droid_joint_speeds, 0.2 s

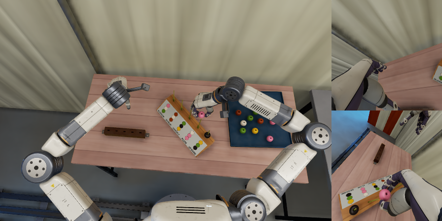R joints 106 65 -93 110 114 -68 -15, 472 -215 228, -14 -2 -99, 48 88 -9, 24, tips 15 26 124, 24 65 126, 6 66 125, -10 43 56, -22 42 51. L joints 110 31 -89 93 -105 83 -117, 615 91 306, 0 0 -100, -100 0 0, 96, tips 15 12 123, 21 -106 124, 4 -106 125, -13 -107 122, -28 -104 102. Torso joints 640. Base. Camera 128 25 1151, 40 -9 -91, -25 -97 -2

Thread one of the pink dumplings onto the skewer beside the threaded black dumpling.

[-0.11, 0.08, -0.03, 0.06, -0.07, 0.09, -0.06, 0.90, 0.000, 0.000, 0.000, 0.000, 0.000, 0.000, 0.000, 0.000, 0.000, 0.000, 0.000, 0.000, 0.000, 0.000, 0.000, 0.00, 0.00, 0.00, 0.00, 0.00, 0.00, 0.00, 0.00, 0.000, 0.000, 0.000, 0.000, 0.000, 0.000, 0.000, 0.000, 0.000, 0.000, 0.000, 0.000, 0.000, 0.000, 0.000, 0.000, 0.000, 0.000, 0.00]
